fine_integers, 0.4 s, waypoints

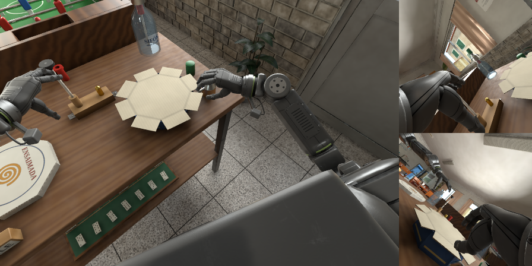R 494 -194 103, 45 59 -67, 38 55 74, 31, tips 13 17 104, 18 61 105, 3 60 105, -11 61 102, -23 63 92. L 553 181 173, 52 -24 -82, -74 35 -57, 81, tips 13 11 103, 18 -89 104, 3 -90 105, -11 -90 102, -24 -88 86. Base. Camera 117 -26 515, 50 -20 -84, -37 -93 0
49389,-19446,10292,8089,25232,11112,3136,1257,1654,10442,1805,6076,10519,313,6025,10503,-1067,6084,10244,-2322,6257,9191,55267,18108,17294,-14629,22991,-7219,8060,1288,1068,10321,1774,-8904,10425,333,-8954,10525,-1055,-9011,10210,-2365,-8789,8573,0,0,0

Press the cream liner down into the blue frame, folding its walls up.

49101,-19691,11602,8708,25656,10356,3047,1255,1806,10442,1802,6082,10516,309,6042,10509,-1064,6090,10241,-2317,6275,9191,55275,18123,17284,-14634,22991,-7220,8060,1272,1069,10326,1775,-8898,10428,333,-8947,10526,-1057,-9014,10208,-2366,-8786,8575,-4,-1,-1
